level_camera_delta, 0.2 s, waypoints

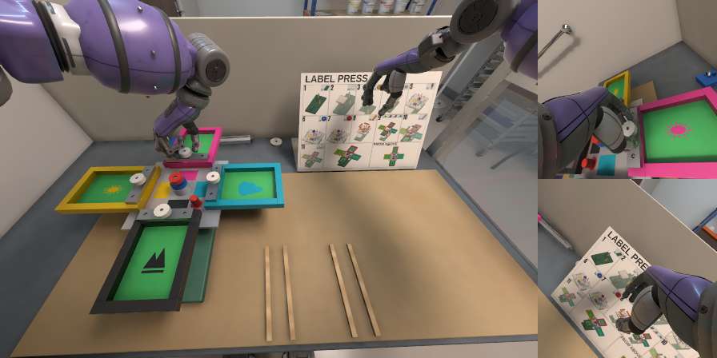R 281 235 454, 0 100 0, -30 0 96, 39, tips 15 20 124, 24 73 125, 6 74 125, -10 40 66. L -219 308 360, 0 100 -1, 92 0 38, 31, tips 15 -24 124, 24 -70 125, 7 -70 125, -10 -41 66. Base. Head -3 50. Camera 464, 0 76 65, 100 0 0

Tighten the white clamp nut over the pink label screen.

R500500500500500500501t500499500i500500500m500500500r500500500 L501501499500501500501t500500500i500500500r500500499 B500500500
